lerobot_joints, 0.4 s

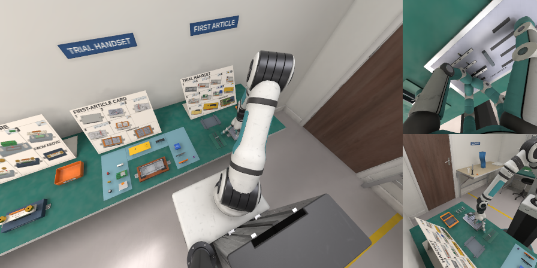R joints 39 37 114 -6 28 148, 424 -314 19, -2 -5 -100, -100 4 2, 1, tips 0 -7 133, 105 -34 135, 6 6 133, -6 6 133, -104 -34 137. Torso joints 681. Base. Camera 8 155 817, 52 -24 -82, -41 -91 0
{"j1.pos": 39.3, "j2.pos": 37.2, "j3.pos": 113.7, "j4.pos": -6.3, "j5.pos": 28.2, "j6.pos": 148.5, "grip.pos": 0, "thumb_x.pos": 0.0, "thumb_y.pos": -7.1, "thumb_z.pos": 132.7, "index_x.pos": 105.0, "index_y.pos": -34.2, "index_z.pos": 135.0, "middle_x.pos": 6.3, "middle_y.pos": 6.0, "middle_z.pos": 133.3, "ring_x.pos": -6.5, "ring_y.pos": 6.3, "ring_z.pos": 132.9, "little_x.pos": -104.3, "little_y.pos": -34.0, "little_z.pos": 136.6, "t1.pos": 680.7, "forward.pos": 0.0, "left.pos": 0.0, "turn_left.pos": 0.0}

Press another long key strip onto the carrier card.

{"j1.pos": 39.4, "j2.pos": 38.1, "j3.pos": 113.4, "j4.pos": -6.4, "j5.pos": 27.7, "j6.pos": 149.1, "grip.pos": 0, "thumb_x.pos": 0.0, "thumb_y.pos": -5.9, "thumb_z.pos": 131.9, "index_x.pos": 105.1, "index_y.pos": -34.2, "index_z.pos": 134.9, "middle_x.pos": 4.2, "middle_y.pos": 4.9, "middle_z.pos": 132.0, "ring_x.pos": -4.2, "ring_y.pos": 5.8, "ring_z.pos": 132.4, "little_x.pos": -108.4, "little_y.pos": -35.4, "little_z.pos": 132.4, "t1.pos": 680.7, "forward.pos": 0.0, "left.pos": 0.0, "turn_left.pos": 0.0}
